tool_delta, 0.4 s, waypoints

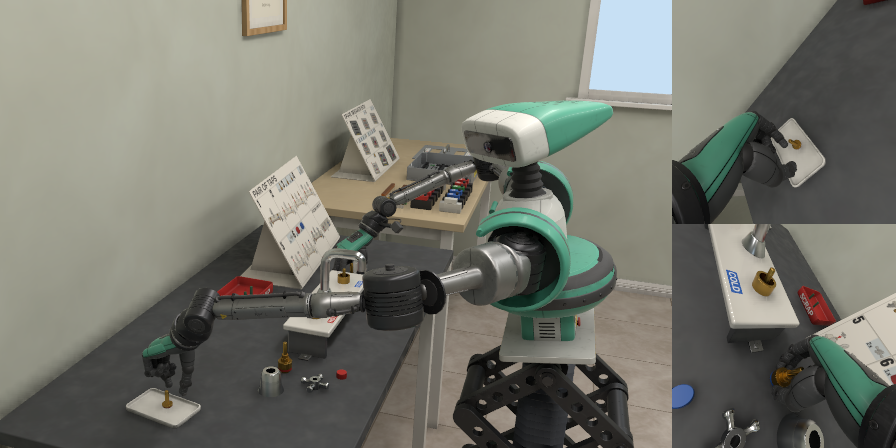R 59 791 1819, 0 100 0, -89 0 -45, 22, tips 15 27 124, 24 65 125, 7 65 125, -10 43 56, -22 42 51. L -290 746 1197, 0 100 0, 79 0 -61, 13, tips 15 -27 124, 15 -67 125, 6 -43 74, -10 -40 66, -22 -39 59. Base. Camera 812, 1 33 94, 100 -2 0

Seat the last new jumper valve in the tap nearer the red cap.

R500500500500500500485t502515496i499492498m500495498r500500500l500500500 L501493500500500477501t500500500i500500500m500500500r500500500l500500500 B500500500
